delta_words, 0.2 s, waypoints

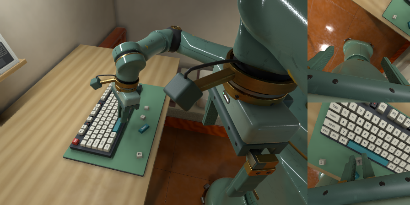R -90 464 422, -16 98 -8, -48 0 88, 16. L 109 245 160, 0 100 0, -8 0 100, 110. Base. Camera 537, 2 69 73, 100 -3 0

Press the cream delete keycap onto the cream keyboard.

R left 11 away 64 ccw 17 close 2 L right 0 B500500500
